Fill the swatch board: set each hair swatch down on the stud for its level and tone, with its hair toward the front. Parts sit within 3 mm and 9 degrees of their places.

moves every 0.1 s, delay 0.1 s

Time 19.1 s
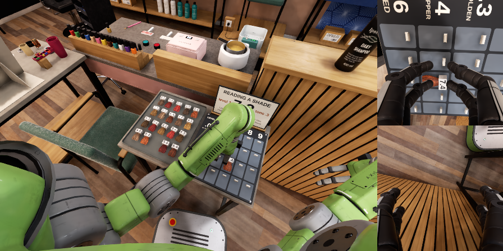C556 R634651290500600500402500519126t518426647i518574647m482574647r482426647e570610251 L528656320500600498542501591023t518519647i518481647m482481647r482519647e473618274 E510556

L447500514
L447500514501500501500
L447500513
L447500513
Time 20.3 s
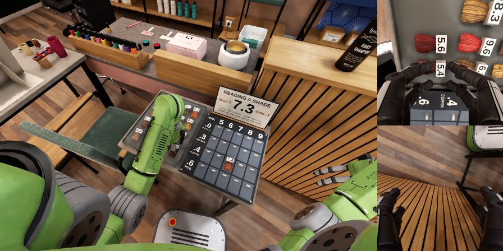C556 R634651290500600500402500519126t518426647i518574647m482574647r482426647e571610251 L481659333500600500541500591023t518519647i518481647m482481647r482519647e453619264 E510556

hold
L499504500
L499508500
L499509500
L499509500
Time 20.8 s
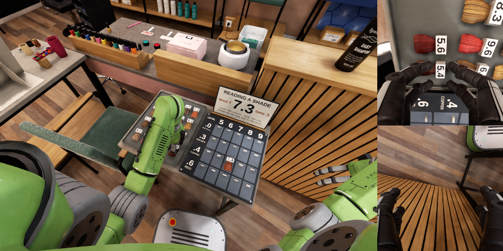C556 R634651290500600500402500519126t518426647i518574647m482574647r482426647e571610251 L481661333500600500541500591023t518519647i518481647m482481647r482519647e453620265 E510556

L499507500
L499504499
hold
hold
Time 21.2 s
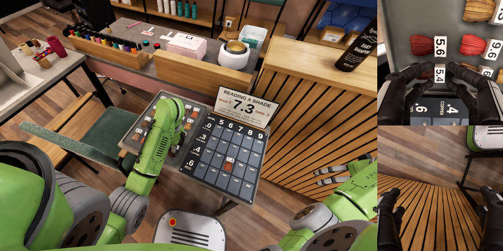C556 R634651290500600500402500519126t518426647i518574647m482574647r482426647e571610251 L481664333500600500541500591023t518519647i518481647m482481647r482519647e453622264 E510556

hold
Lt500495500i500505500m500505500r500495500
hold
Lt500498500i500502500m500502500r500498500
Lt500498499i500504499m500504499r500496499
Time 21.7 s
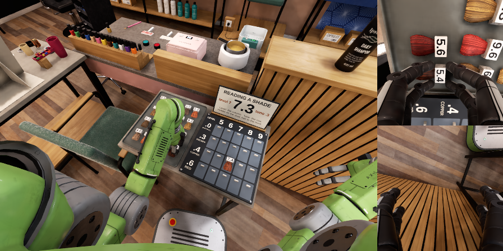C556 R634651290500600500402500519126t518426647i518574647m482574647r482426647e571610251 L481664333500600500541500591016t518515647i518484647m482484647r482516647e453622264 E510556

L499496499
L499490499t500497499r500496499
L505482499r500497499
L515475497
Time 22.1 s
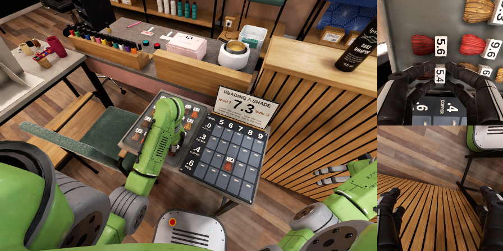C556 R634651290500600500402500519126t518426647i518574647m482574647r482426647e571610251 L481662333500600500541500591014t518515646i518485646m482485646r482515646e453621264 E510556

L529478495
L543487492e513489510
L551495491500501500500e517493512
L554498491e520494512
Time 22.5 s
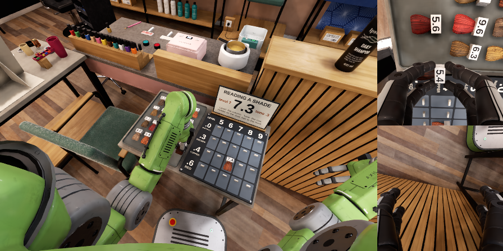C556 R634651290500600500402500519126t518426647i518574647m482574647r482426647e571610251 L492655331500600500541500591014t518514646i518485646m482485646r482514646e456616268 E510556

L551502491500502499500e520496511
L544506492e519498509
L531511494e514504506
L516513497e507506503
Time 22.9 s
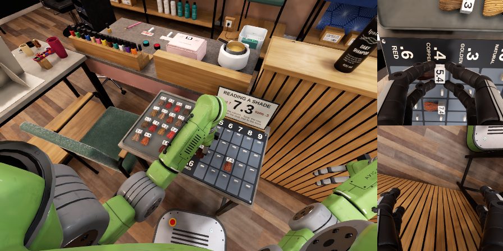C556 R634652290500600500402500518126t518426647i518574647m482574647r482426647e570611251 L513656328499600500543500590014t518514646i518485646m482485646r482514646e465615272 E510556

L505511498e502506500
Le500503500
hold
hold
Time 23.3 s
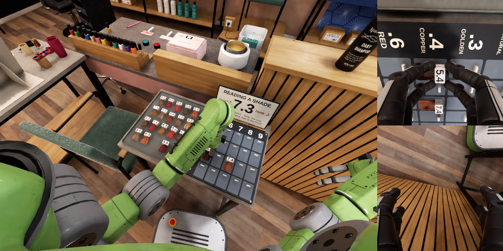C556 R634651290500600500402500519126t518426647i518574647m482574647r482426647e571610251 L518659327500600500543500590014t518514646i518485646m482485646r482514646e466615273 E510556

hold
L499502500499500500500
L499504500498501500500
L499505499
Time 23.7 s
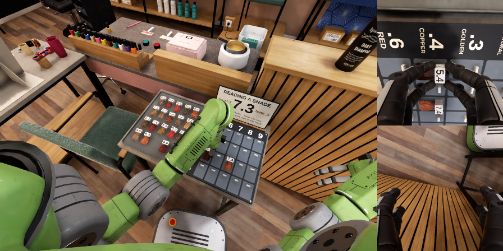C556 R634651290500600500402500519126t518426647i518574647m482574647r482426647e571610251 L518660327500600499543501590014t518514646i518485646m482485646r482514646e466616273 E510556

L499504499
L499504499
L499505499
hold
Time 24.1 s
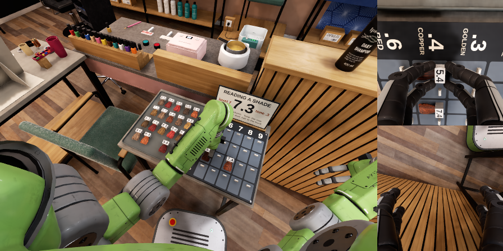C556 R634651290500600500402500519126t518426647i518574647m482574647r482426647e571610251 L518662327500600498544502590014t518514646i518485646m482485646r482514646e467616273 E510556

L499501500
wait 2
Lt500499500r500498499
Li500501500m500501500r500499500
Lt500501500i500499500m500499500r500501500
Lt500501500i500498500m500498500r500502500
Lt500502500i500498500m500498500r500502500
Lt500503500i500497500m500497500r500503500
